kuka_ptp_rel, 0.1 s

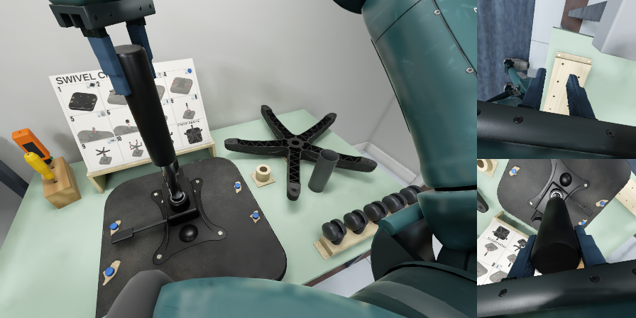R joints 124 9 -94 72 -58 102 16, 445 -2 470, 0 0 -100, -76 65 0, 50. L joints 46 121 -78 131 90 -56 -78, 198 473 160, 0 0 -100, 100 0 0, 30. Torso joints 257. Base. Head -22 44. Camera 106 -31 589, 67 -28 -69, -38 -92 0

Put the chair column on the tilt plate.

R: PTP_REL {A1 -0.17, A2 0.15, A3 -0.07, A4 0.40, A5 -0.11, A6 -0.27, A7 0.15}
R: GRIP(39.7)
